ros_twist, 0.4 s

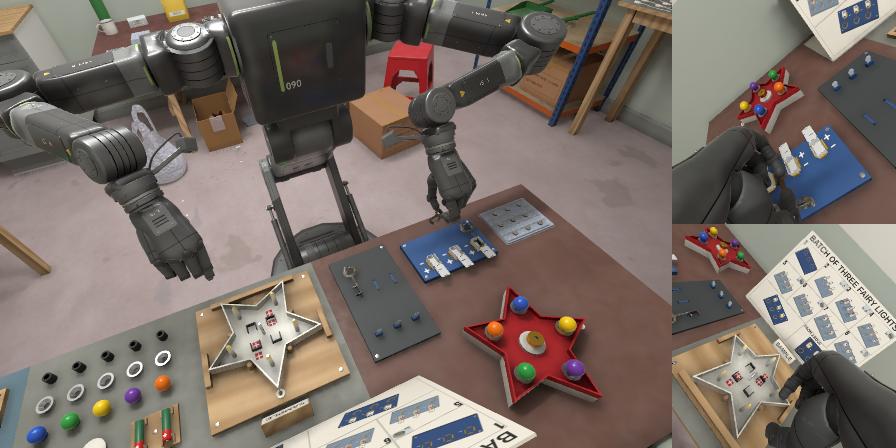R 397 -329 952, 0 0 -100, 94 34 0, 17, tips 15 24 124, 15 69 125, 7 43 74, -10 40 66, -21 39 60. L 408 158 872, 0 0 -100, -100 0 0, 7, tips 18 -31 107, 18 -62 108, 7 -44 68, -10 -42 60, -21 -41 55. Base. Camera 817 -205 1420, -65 20 -74, 37 93 -8

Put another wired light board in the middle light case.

right_twist: {linear: {x: -0.001, y: 0.001, z: 0.001}, angular: {x: 0.00, y: 0.00, z: 0.00}}
right_gripper: {position: 0.017}
right_thumb: {thumb_x: 0.000, thumb_y: 0.000, thumb_z: 0.000}
right_index: {index_x: 0.000, index_y: 0.000, index_z: 0.000}
right_middle: {middle_x: 0.000, middle_y: 0.000, middle_z: 0.000}
right_ring: {ring_x: 0.000, ring_y: 0.000, ring_z: 0.000}
right_little: {little_x: 0.000, little_y: 0.000, little_z: 0.000}
left_twist: {linear: {x: 0.054, y: 0.024, z: -0.064}, angular: {x: 0.00, y: 0.00, z: 0.00}}
left_gripper: {position: 0.003}
left_thumb: {thumb_x: 0.000, thumb_y: 0.000, thumb_z: 0.000}
left_index: {index_x: 0.000, index_y: 0.000, index_z: 0.000}
left_middle: {middle_x: 0.000, middle_y: 0.000, middle_z: 0.000}
left_ring: {ring_x: 0.000, ring_y: 0.000, ring_z: 0.000}
left_little: {little_x: 0.000, little_y: 0.000, little_z: 0.000}
cmd_vel: {linear: {x: 0.000, y: 0.000}, angular: {z: 0.000}}
